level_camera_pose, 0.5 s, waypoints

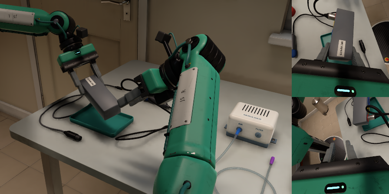R -33 339 623, -73 64 25, 55 32 77, 30. L -155 403 827, 45 81 -39, -80 18 -57, 55. Camera 537, 1 46 89, 100 -3 0
R492585406427564525555532577030 L461601457545581461420518443055

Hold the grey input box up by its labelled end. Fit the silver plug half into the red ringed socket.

R492585406427564526555532577030 L459611462559569459439505421045
